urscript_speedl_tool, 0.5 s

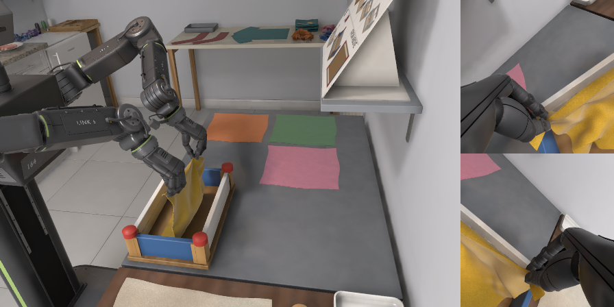R -176 525 713, -7 100 2, 98 7 -21, 0, tips 13 33 105, 18 44 106, 4 42 104, -11 38 102, -23 40 92. L -139 545 892, -6 100 0, -99 -6 10, 0, tips 14 -31 104, 19 -42 106, 2 -37 105, -11 -38 103, -24 -40 92. Base. Camera 713, -4 52 85, 100 7 0

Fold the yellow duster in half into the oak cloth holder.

speedl(in_tool([0.002, -0.077, -0.079, 0.10, 0.00, 0.00]), a=5) # right
rq_move(255) # right
set_thumb([0.000, 0.000, 0.000]) # right
set_index([0.000, 0.000, 0.000]) # right
set_middle([0.000, 0.000, 0.000]) # right
set_ring([0.000, 0.000, 0.000]) # right
set_little([0.000, 0.000, 0.000]) # right
speedl(in_tool([-0.009, 0.074, -0.075, -0.10, 0.01, -0.16]), a=5) # left
rq_move(255) # left
set_thumb([0.000, 0.000, 0.000]) # left
set_index([0.000, 0.000, 0.000]) # left
set_middle([0.000, 0.000, 0.000]) # left
set_ring([0.000, 0.000, 0.000]) # left
set_little([0.000, 0.000, 0.000]) # left
set_base([0.000, 0.000, 0.000])
